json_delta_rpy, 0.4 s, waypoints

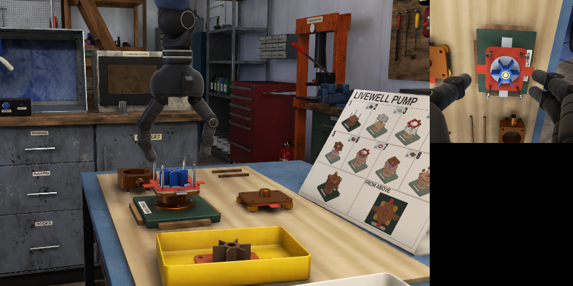R 575 19 148, 1 0 -100, -98 20 -1, 95, tips 0 -60 177, 15 58 178, -15 58 178. Base. Camera 152 -927 331, 47 87 -16, 88 -47 1

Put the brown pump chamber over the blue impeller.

{"arm": {"position": {"x": 0.3, "y": -0.3, "z": 4.0}, "rotation": {"roll": -0.1, "pitch": 0.2, "yaw": 0.0}, "grip": 0.66, "thumb": {"thumb_x": 0.0, "thumb_y": -2.2, "thumb_z": -0.1}, "index": {"index_x": 0.0, "index_y": 2.1, "index_z": -0.2}, "middle": {"middle_x": 0.0, "middle_y": 2.0, "middle_z": -0.2}}}
